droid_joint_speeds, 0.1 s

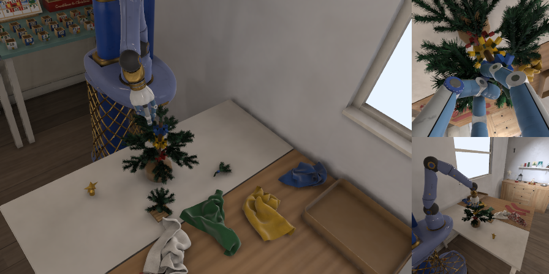R joints 50 9 14 120 19 46 -86, 413 -177 295, 25 15 -96, 76 58 29, 10, tips 0 19 121, 9 3 148, -10 3 148. Torso joints 575. Base. Camera 1257 -789 1211, -48 55 -68, 66 74 13

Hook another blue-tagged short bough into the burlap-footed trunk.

[-0.10, 0.04, -0.01, -0.04, -0.19, 0.00, 0.22, 0.94, 0.000, 0.000, 0.000, 0.000, 0.000, 0.000, 0.000, 0.000, 0.000, 0.000, 0.000, 0.000, 0.00]
